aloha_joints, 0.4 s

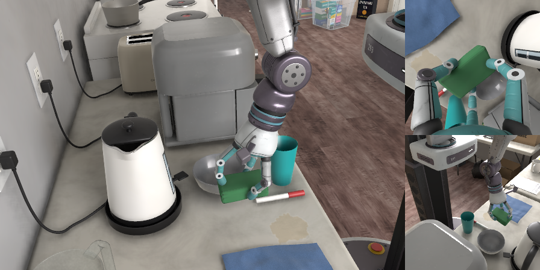R joints -3 68 129 -37 65, 389 18 96, 34 2 -94, 44 -88 15, 54, tips 0 -34 123, 28 16 123, -30 17 123. Torso joints 655. Camera 505 572 549, -8 -85 -52, -99 14 -7
[-0.053, 1.183, 2.254, -0.648, 1.136, 0.45, 0.000, -0.034, 0.123, 0.028, 0.016, 0.123, -0.030, 0.017, 0.123, 0.655]

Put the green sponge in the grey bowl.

[-0.026, 1.180, 2.247, -0.638, 1.127, 0.42, 0.000, -0.032, 0.123, 0.028, 0.016, 0.123, -0.028, 0.016, 0.123, 0.655]
